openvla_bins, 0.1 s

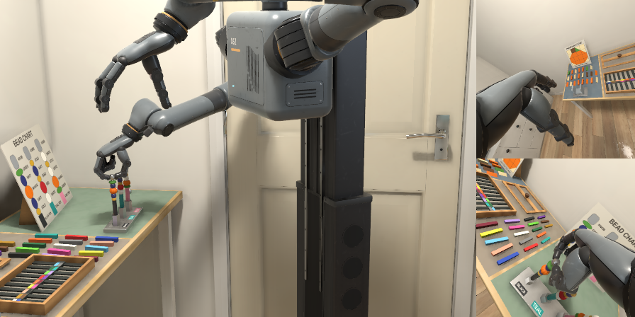R -370 61 1860, -3 98 19, -97 1 -23, 3, tips 16 32 107, 25 58 109, 6 45 64, -13 42 57. L -189 -102 1165, -4 97 22, 93 -5 37, 96, tips 17 13 122, 29 -106 123, 6 -107 125, -18 -107 121. Base. Camera 639, -2 -97 -23

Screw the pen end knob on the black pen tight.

128 128 129 129 167 137 0 128 128 128 128 128 128 128 128 128 128 128 128 128 128 128 128 128 128 255 128 128 128 128 128 128 128 128 128 128 128 128 128 128 128
